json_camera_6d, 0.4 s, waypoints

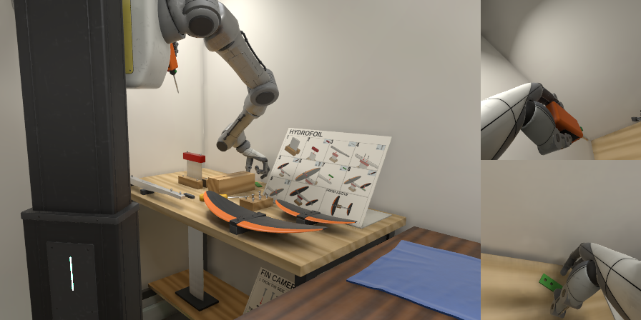R 73 82 1648, 1 99 16, 98 -4 20, 17, tips 16 28 122, 18 74 124, 7 47 80, -11 43 71. L -294 -434 1549, 15 84 52, -54 51 -67, 36, tips 14 -23 134, 25 -74 135, 8 -75 135, -11 -69 131. Base. Camera 391, 0 -99 -17
{"right": {"position": [0.073, 0.082, 1.648], "rotation": [-0.202, -0.157, 0.967, 0.979, -0.038, 0.199], "gripper": 0.017, "thumb": [0.016, 0.028, 0.122], "index": [0.018, 0.074, 0.124], "middle": [0.007, 0.047, 0.080], "ring": [-0.011, 0.043, 0.071]}, "left": {"position": [-0.294, -0.434, 1.549], "rotation": [0.829, 0.181, -0.529, -0.540, 0.506, -0.673], "gripper": 0.036, "thumb": [0.014, -0.023, 0.134], "index": [0.025, -0.074, 0.135], "middle": [0.008, -0.075, 0.135], "ring": [-0.011, -0.069, 0.131]}, "base": [0.000, 0.000, 0.000]}

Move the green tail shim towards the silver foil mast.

{"right": {"position": [0.073, 0.107, 1.655], "rotation": [-0.212, -0.164, 0.963, 0.977, -0.051, 0.206], "gripper": 0.016, "thumb": [0.016, 0.028, 0.122], "index": [0.018, 0.073, 0.124], "middle": [0.007, 0.047, 0.080], "ring": [-0.011, 0.043, 0.071]}, "left": {"position": [-0.294, -0.435, 1.548], "rotation": [0.829, 0.180, -0.529, -0.540, 0.507, -0.672], "gripper": 0.021, "thumb": [0.013, -0.060, 0.121], "index": [0.023, -0.055, 0.129], "middle": [0.006, -0.060, 0.128], "ring": [-0.012, -0.067, 0.130]}, "base": [0.000, 0.000, 0.001]}
